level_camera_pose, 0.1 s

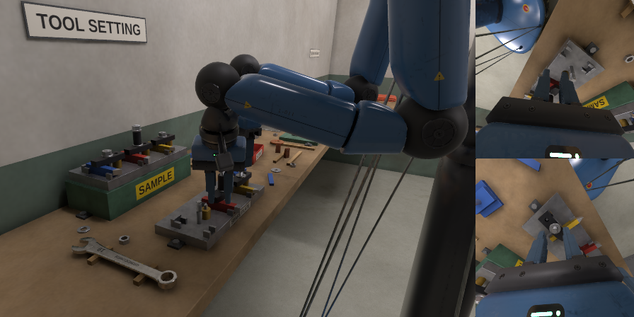R 17 270 761, 0 100 0, 56 0 -83, 33. L -29 275 563, 1 98 21, -100 0 3, 22. Base. Camera 375, 1 33 94, 100 -3 0
R504568440500600500556500417033 L493569391501598521400500503022 B500500500

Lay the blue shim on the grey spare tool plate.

R504561445500600500557500418033 L493567392
